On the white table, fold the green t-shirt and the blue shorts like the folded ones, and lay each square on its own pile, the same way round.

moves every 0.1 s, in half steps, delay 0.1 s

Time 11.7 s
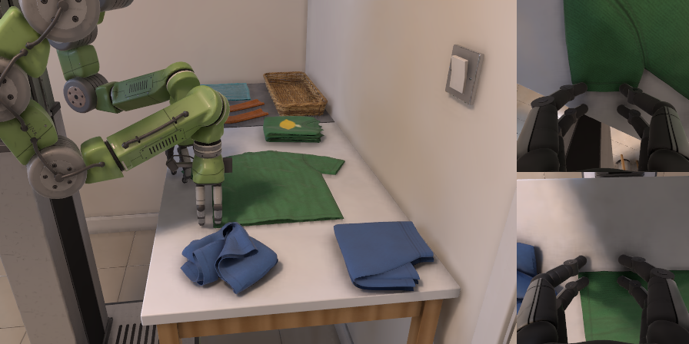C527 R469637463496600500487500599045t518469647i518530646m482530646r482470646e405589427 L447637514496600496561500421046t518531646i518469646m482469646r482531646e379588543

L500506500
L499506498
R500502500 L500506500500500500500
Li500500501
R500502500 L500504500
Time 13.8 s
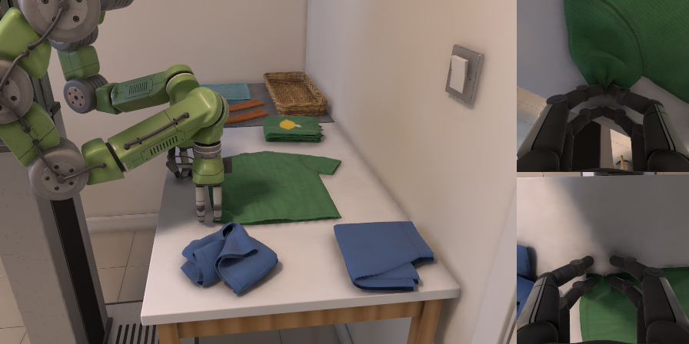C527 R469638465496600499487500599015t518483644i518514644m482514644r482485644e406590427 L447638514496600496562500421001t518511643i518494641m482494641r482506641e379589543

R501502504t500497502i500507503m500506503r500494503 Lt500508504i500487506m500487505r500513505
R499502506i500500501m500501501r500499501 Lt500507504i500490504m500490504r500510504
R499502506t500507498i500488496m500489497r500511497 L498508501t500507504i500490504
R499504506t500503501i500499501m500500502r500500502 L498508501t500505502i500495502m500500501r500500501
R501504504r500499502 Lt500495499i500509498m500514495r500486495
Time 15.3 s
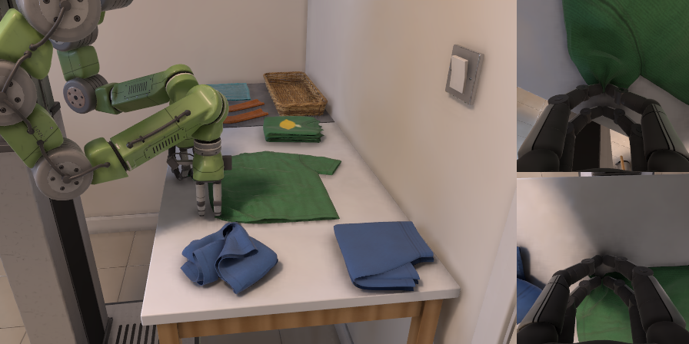C527 R468637468496600500488500599000t518494647i518507648m482506647r482489646e408590427 L447638514496600496562499421000t519509643i518493643m482495642r482505642e379589543

R499506498t500504498i500495498m500496499r500503499
Rt500512493i500482491m500485492r500517493
Rt500522487i500468481m500472483r500530484
Rt500530480i500458468m500461470r500542472
Rt500530480i500458468m500460470r500542472
hold
Rm500460470
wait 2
R499500498499500503500 L501498502
R502496499499500506500 L501490502
R503494501500500507500 L506484501
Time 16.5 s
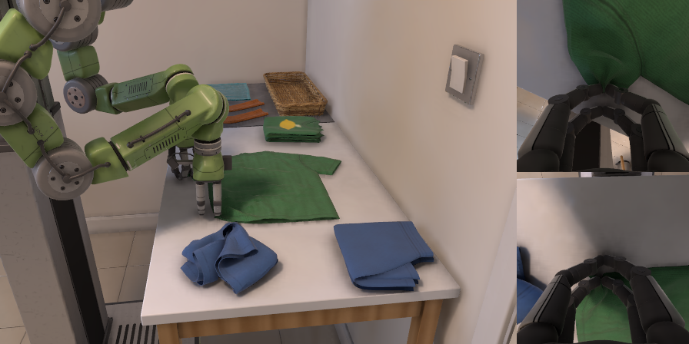C527 R468637468495600499488500599000t518497646i518506647m482504646r482490646e408590428 L447638514496600496562500421000t519509643i518493643m482495642r482505642e379589543

R504490499499500506500m500460469r500541471 L507478500i500532479
R504488499499500506500 L507476500
R504488499500500507500 L508476502
R507488500500500507500 L511476502t500477487
R508486502499500506500 L513476501
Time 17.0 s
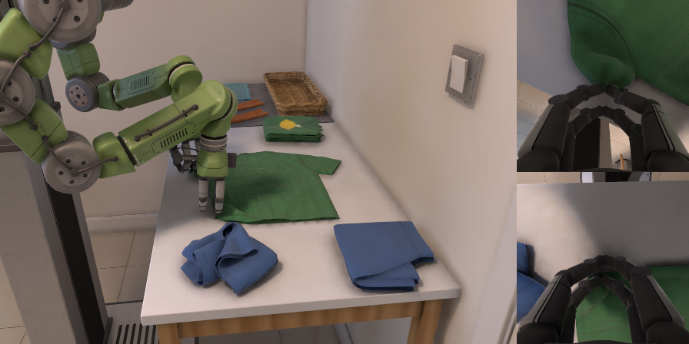C527 R469635468488599499488500599000t518497646i518506647m482505646r482490646e412587431 L449631514496600496562500421000t519509643i518493643m482495642r482505642e382586541

R508486502499500506500e516476509 L516476502e509496496
R509488499500500507500 L518474502
R512488499498500508500 L521474503499502503500
R513488501498500508500 L523476502
R513486501498500508500 L526474502
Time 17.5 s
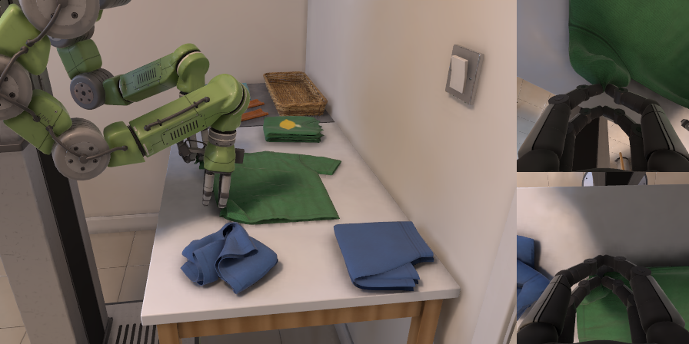C527 R472631468481598497488500599000t518497646i518506647m482505646r482490646e418581434 L454624515495600496561500421000t519509644i518493643m482495642r482505642e388583538

R514488500498500508500 L527476504500502500500
R514488500500500507500 L529476504
R516488502500500507500 L532478505498502501500
R517488501498500508500 L534480504498504501500
R519490499498500508500 L537480504498504501500
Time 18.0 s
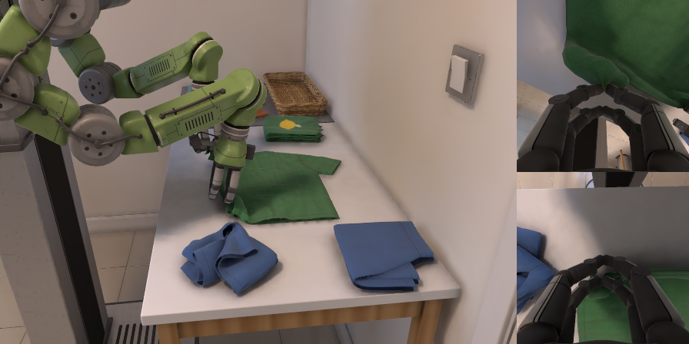C527 R476628468473596497487500599000t518497646i518506647m482505646r482490646e425575438 L463618516493600495559500420000t519509644i518493643m482495642r482505642e396578535

R518492502499500510500 L538484506499506503500
R518492502498500508500 L538486506498506504500
R520492501498500508500 L538488506498506504500
R519494499498500508500 L539492505497508502500
R519496499498500508500 L540496507497508502500
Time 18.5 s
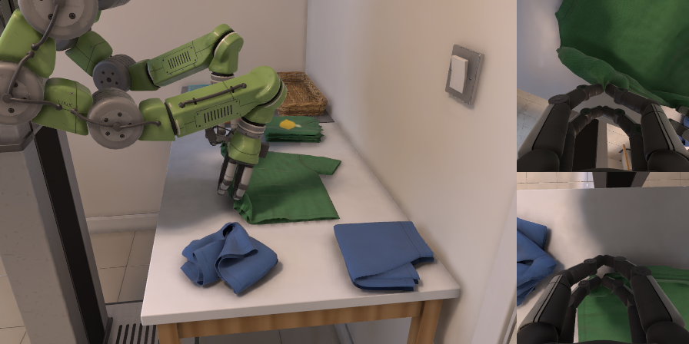C527 R482625469465593495488500599000t518497646i518506647m482505646r482490646e434568441 L473614518489599494555501416000t519509644i518493643m482495642r482505642e408573532

R520496501501500509500 L540496507496508505500
R520498501501500509500 L539500505496510505500
R518500502498500508500 L538504506496512505500
R517502501498500508500 L536506507496512508500
R517502501498500508500 L536508507496512508500
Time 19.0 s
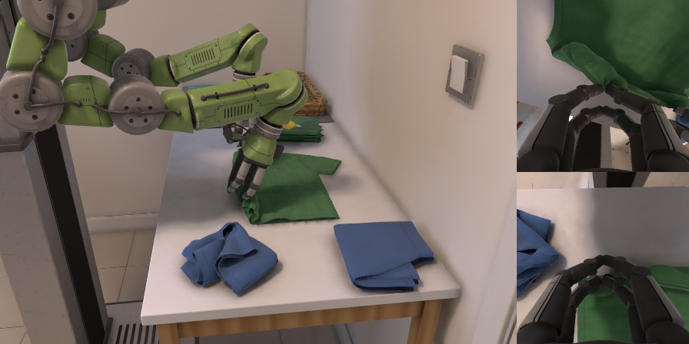C527 R487625469456590494487500599000t518497646i518506647m482505646r482490646e444564444 L484615519483598491546500411000t519509643i518493643m482495642r482505642e422568531

R516504502498500508500 L533510507494514506500
R516504502500500507500 L532512505493516507500
R514506500500500507500 L531514506494516509500
R514506500498500508500 L529516507494516509500
R512506499498500508500 L525520505494518509500
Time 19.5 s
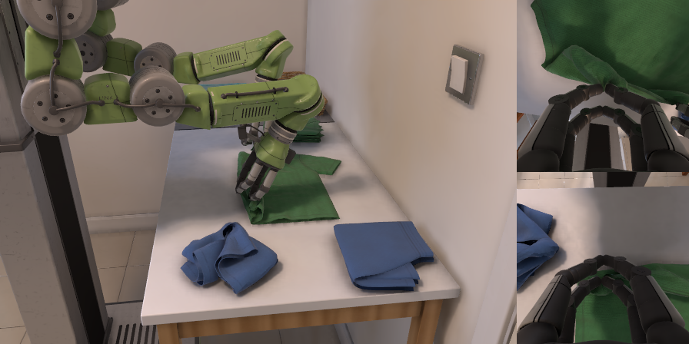C527 R492627469449586494487500599000t518497646i518506647m482505646r482490646e453561447 L494619521472595489533499406000t519509643i518493643m482495642r482505642e436565531

R510506501500500507500 L523520506492518510500
R510508501499500506500 L521520506493518512500
R509508499499500506500 L518520505493518512500
R507508500500500507500 L515520504492518510500
R506508501500500507500 L515520504492518510500
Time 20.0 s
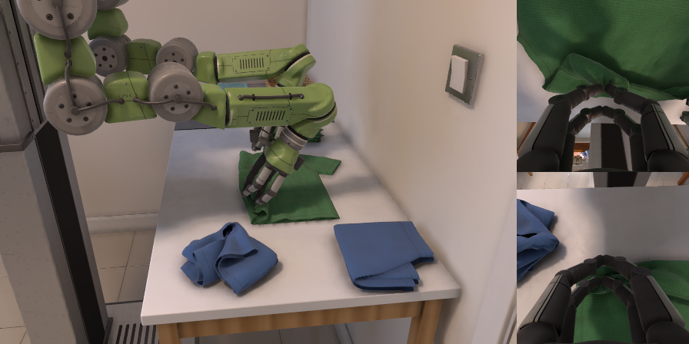C527 R495629469443582493487500599000t518497646i518506647m482505646r482490646e460560449 L500625523459591488517495402000t519509643i518493643m482495642r482505642e449562532

R504508499499500506500 L513520506494518509500
R504508499499500506500 L511520505494518509500e547482498
R502508499499500506500 L508518502492520510500e547484498
R502508499499500506500 L508516502492518510500e544494497
R502508499e512500504 L505518504493518512500i500533478e541500497
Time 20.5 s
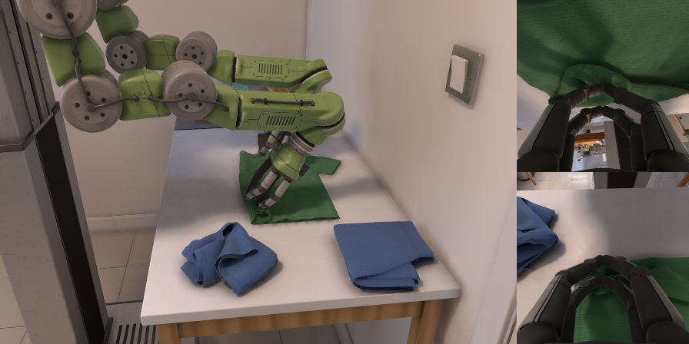C527 R496632470438578492487500599000t518497646i518506647m482505646r482490646e466561451 L503630524448585490500489401000t519509643i518493643m482495642r482505642e461559531

R503506501499500503500 L504514502494516509500r500471481e537500497
Re512500504 L501508502496510505500e521502498
Lm500529481
L497498499
hold
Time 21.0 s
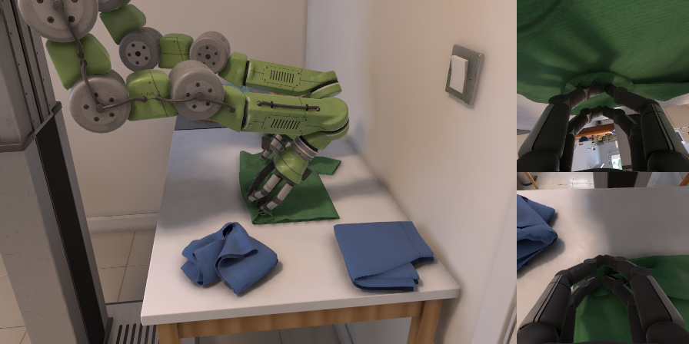C527 R497633470436576492487500599000t518497646i518506647m482505646r482490646e467560451 L504633525442581493491485402000t519509643i518493643m482495642r482505642e466559531

hold
hold
R497500499
hold
hold
hold
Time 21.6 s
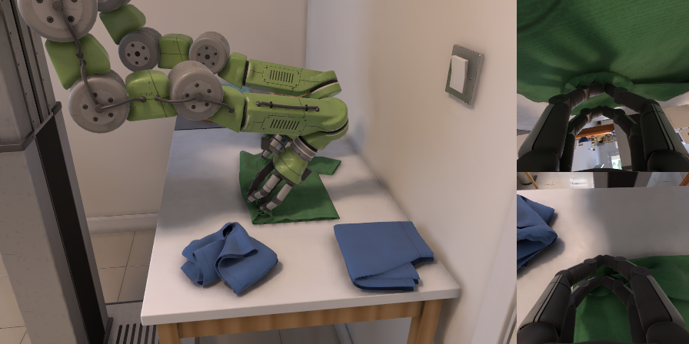C527 R497633470436576492487500599000t518497646i518506647m482505646r482490646e467561451 L504633524442581493491485402000t519509643i518493643m482495642r482505642e466559531

R497498499
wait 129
R494496499501500497500 L494492499502498496500
R494492499 L492486498503498493500
R493488497501500494500 L489480498503496493500
R491488497501500494500 L486478497503496493500
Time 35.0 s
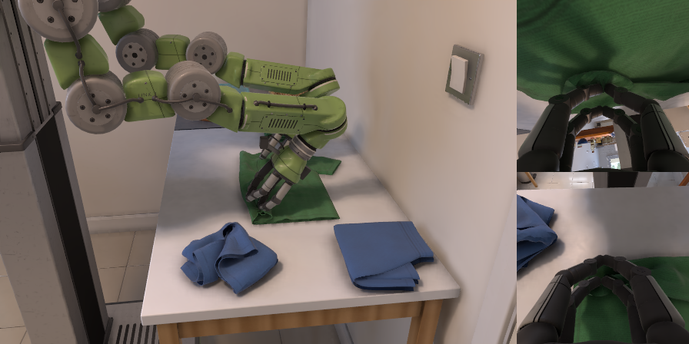C527 R496632470437577492487500599000t518497646i518506647m482505646r482490646e466560451 L504632524444583493492486401000t519509643i518493643m482495642r482505642e463560531

R491488497501500494500 L483478497504496492500
R492488498500500493500 L483478497504494492500
R491490497500500493500 L483478497505494489500
R488490496502500492500 L481478496505494489500
R486488497502500492500 L478478496505494489500
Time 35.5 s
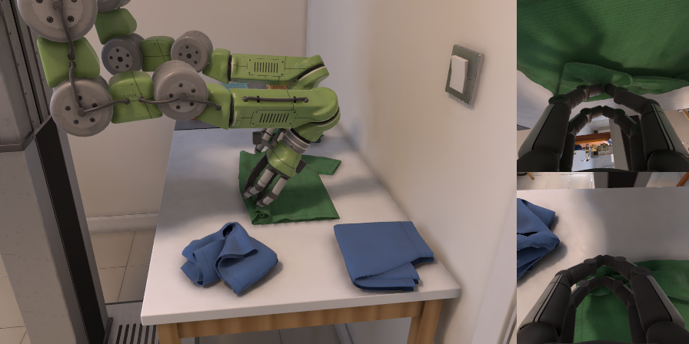C527 R494629469443582493487500599000t518497646i518506647m482505646r482490646e458560448 L500626523453588494497491400000t519509643i518493643m482495642r482505642e451559531

R486488497500500493500 L478480496505494489500
R488490496500500493500 L478482496506492491500
R485492496502500492500 L475484495506492491500
R485492496502500492500 L475486495503492491500
R485492496500500493500 L473486496503492491500
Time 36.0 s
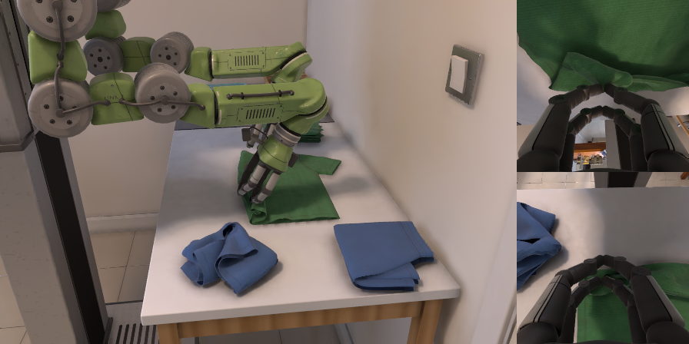C527 R491627468449586494487500599000t518497646i518506647m482505646r482490646e451561446 L495621522462592496502496400000t519509643i518493643m482495642r482505642e441560530

R483492497499500496500 L473486496503492491500
R483494497499500496500 L475490495503494491500
R485494496501500494500 L475492495504494492500
R485494496501500494500 L476492497503494493500
R488498496 L478494496503494493500
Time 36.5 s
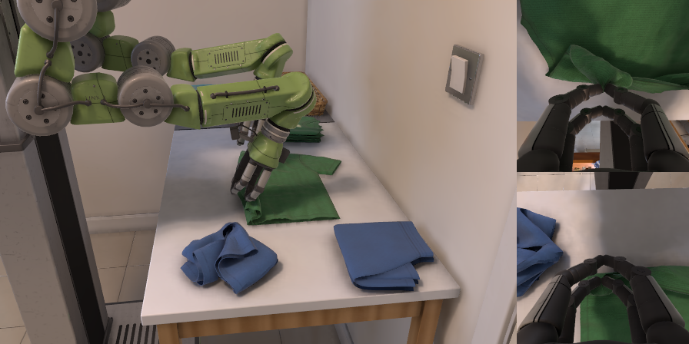C527 R487625467455589494488500599000t518497646i518506647m482505646r482490646e443562444 L488618521472596497510499400000t519509643i518493643m482495642r482505642e428563531

R489500498501500497500 L481496496502496496500
L490498499502498499500
hold
hold
hold
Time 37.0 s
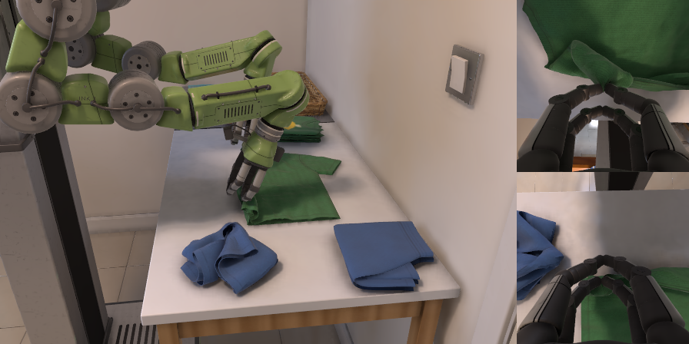C527 R486625466456590495488500599000t518497646i518506647m482505646r482490646e441563443 L485617521474597497512500401000t519509643i518493643m482495642r482505642e425565531

hold
R497498499
hold
hold
hold
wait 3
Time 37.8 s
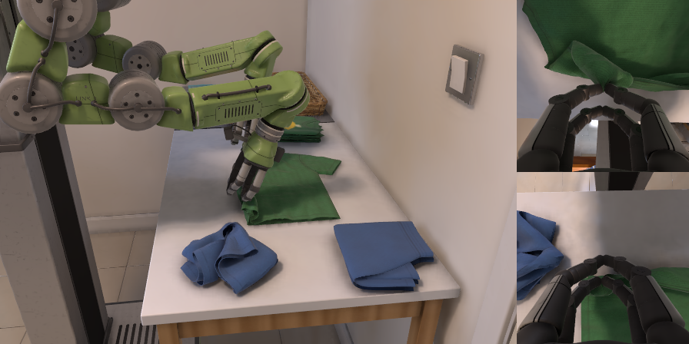C527 R486625466456590495488500599000t518497646i518506647m482505646r482490646e441563443 L485617521474597497512500401000t519509643i518493643m482495642r482505642e425565531

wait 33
R500498500 L503502501498502501500
R503500501 L508504504498502504500
R504502502499500503500 L512508507498504504500
R504504502 L514510507498504504500
R504504502499500503500 L516510506497506507500
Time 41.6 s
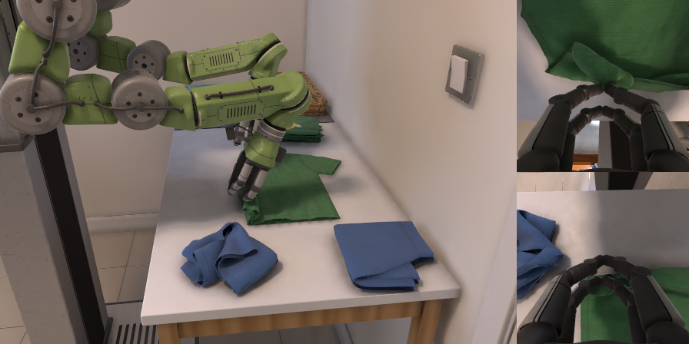C527 R487626467455589494488500599000t518497646i518506647m482505646r482490646e443563444 L488619522471596496510499400000t519509643i518493643m482495642r482505642e429565531

R507504503 L516510506497506507500
R507506503499500503500 L514514507497506507500
R504506502 L514514507497506507500
R506506501499500503500 L514514507497506507500
R507506503499500503500 L514514507496508508500
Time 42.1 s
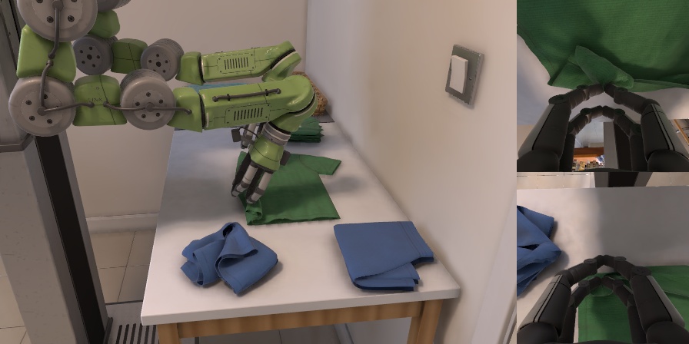C527 R489627467453588494487500599000t518497646i518506647m482505646r482490646e446563445 L492623524464593495505497400000t519509643i518493643m482495642r482505642e436564531

R505506504501500504500 L513516506496508508500e537490502
R504508502501500504500 L513516506496506508500e537488502
R506508501499500503500 L511514505496506508500
R503506501498500504500 L509514506496506508500
R503506501499500506500 L508512504497506507500
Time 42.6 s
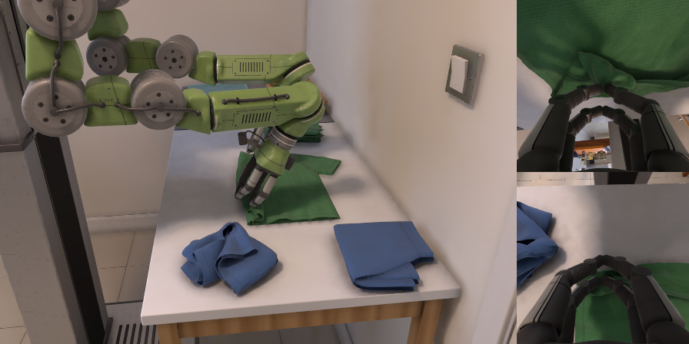C527 R491629468449585493487500599000t518497646i518506647m482505646r482490646e451563446 L496628525455589494498492400000t519509643i518493643m482495642r482505642e447561531

R503506501 L507512503497504507500
R501506502499500503500 L506510501496504505500
R501502502m500461470r500541472 L504508502498504504500t499479489i500530481m500527483r500473483
R499502498t500521487i500468479m500470480r500532481 L501504502t499483491i500526485m500523487r500478487
R499500496t500508495i500485492m500487493r500517493 L500500500t499484493i500524487m500520489r500480489
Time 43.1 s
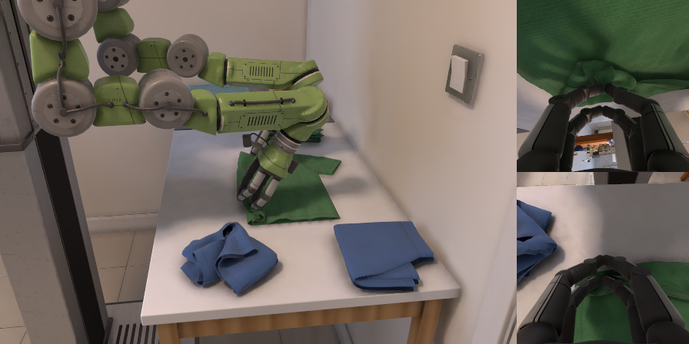C527 R491631468446584493487500599000t518497646i518506647m482505646r482490646e453563447 L497630526450586494495490401000t519509644i518493644m482495642r482505642e452561532

R501498494t500492500i500506499m500507500r500499500 L500500500t499489495i500517491m500514493r500486493
R501498494t500496500i500502499m500503500r500503500 Lt499500500i500502499m500499500r500500501
R501498494t500492500i500507500m500509500r500497500 L500498500t499509502i500490502m500488503r500512503
R501500494t500497500i500504500m500505500r500498500 L500498500t499507502m500490503r500511503
R502498496t500492500i500508500m500508500r500492500 L500498500t500512502i500485503m500487503r500514503
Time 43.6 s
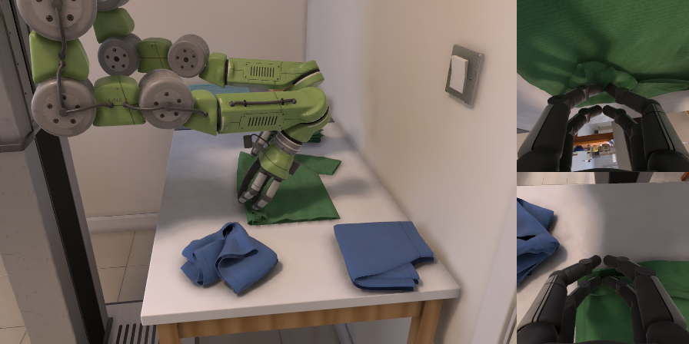C527 R492631467446584493487500599007t518488646i518511646m482512646r482489646e454563447 L498630526450587494495490401012t518515646i518487645m482487645r482513645e453561532

R501498497t500498500i500503500m500502500r500497500 Lt500504501i500494502m500494502r500506502
R499498496t500493500i500507500m500506500r500493500 L500498500t500507501i500492501m500491501r500508501
R499500496t500497500i500503500m500502500r500497500 Lt500502500i500498500m500496500r500503500
R501500494t500492500i500508500m500508500r500492500 L500500500t500506500i500494500m500492500r500508500
R501498494t500498500i500503500m500503500r500497500 Lt500501500i500499500m500498500r500502500
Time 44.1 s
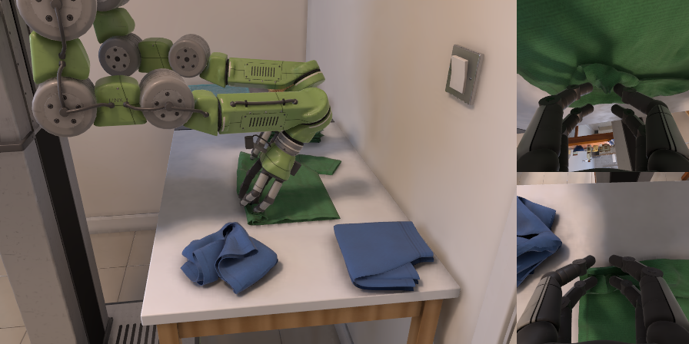C527 R493631466446584493487500599020t518482646i518517646m482518647r482483646e454563447 L498630526450587494495490401029t518523647i518477647m482478647r482522647e453561532

R499498496t500493500i500508500m500507500r500493500 L500498500t500506500i500494500m500494500r500507500
R499498496t500491500i500510500m500509500r500490500 Lt500505500i500495500m500495500
Rr500491500
Rm500506500
Lr500501500
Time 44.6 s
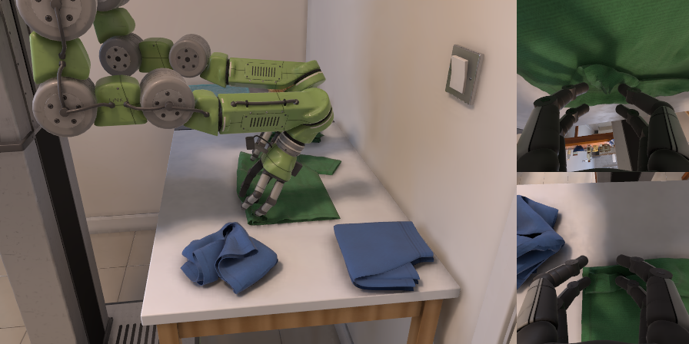C527 R493631465446584493487500599043t518470647i518529646m482529647r482471647e455563446 L499630526450587494495490401043t518530647i518471647m482470647r482529647e454561532

R498500501
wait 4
L497498499
hold
L497498499
hold
hold
R497498499501500494500t500502500i500498500m500497500r500503500 L497498499500500493500t500498500i500501500m500502500r500499500
R497496499503500486500t500508499i500489498m500489498r500511498 L496496501501500487500t500497500i500502500m500503500r500498500
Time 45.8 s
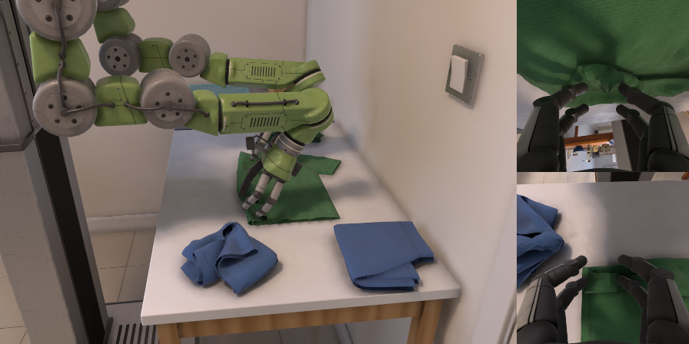C527 R493631465446584493487500599044t518470647i518530646m482530647r482470647e455563446 L498630526450587494495490401043t518530647i518471647m482470647r482529647e453561532

R497494499502500482500t500502500i500498500m500497500r500503500 L493494500502500484500t500495498i500508498m500507498r500492498
R494494499501500480500t500509498i500487497m500487497r500513497 L494494499502502482500t500498500i500503500m500502500r500497500e461508499
R497496499503500479500t500499501i500502501m500503501r500497501 L494496499503500479500t500496499i500505499m500505499r500495499e456502498
R497498499503500476500i500502501m500501501r500499501 L494498499503500476500t500499501i500500501m500500501r500500501
R497498499504500473500t500497501i500505502m500505502r500495502 L494498499502500474500t500497499i500505499m500505499r500495499
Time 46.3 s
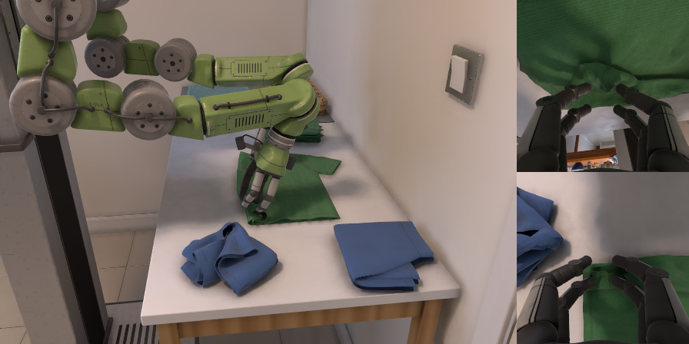C527 R493630465461592495487500599027t518478646i518521645m482520645r482480645e445568444 L498629526465594495493492401034t518525646i518475646m482475646r482525646e443564531

R494498499504500473500t500501500i500501501m500501501r500499501e448524484 L494498499504500473500t500501500i500500501m500499500r500501500e469512501
R494498499504500471500 L493498500504500473500t500500501i500499500m500500501r500501500
R496498501504500471500t500502500i500498500m500499500r500501500 L493498500503500472500t500500501i500499501m500500501r500501501
R494500499504500471500t500504499i500494498m500493498r500507498 L492500498503500472500t500497499i500506498m500505499r500495499
R494500499504500471500t500502500i500498500m500498500r500502500 L494500499503500472500t500498500i500502500m500502500r500498500
